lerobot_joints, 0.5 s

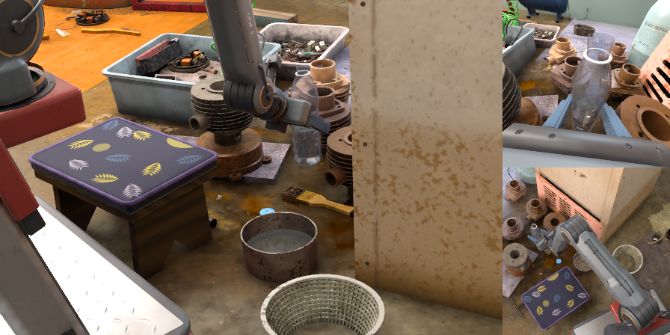R joints -15 71 98 -4 -43 1, 912 202 120, 76 25 -59, 31 -95 0, 61. Torso joints 110. Camera -166 -1045 898, 52 71 -47, 78 -62 -8
{"j1.pos": -14.7, "j2.pos": 71.1, "j3.pos": 97.8, "j4.pos": -4.0, "j5.pos": -42.5, "j6.pos": 0.7, "grip.pos": 47, "t1.pos": 110.2}

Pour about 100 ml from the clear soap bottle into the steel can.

{"j1.pos": -10.8, "j2.pos": 55.7, "j3.pos": 116.6, "j4.pos": -9.2, "j5.pos": -42.8, "j6.pos": 3.6, "grip.pos": 45, "t1.pos": 110.3}
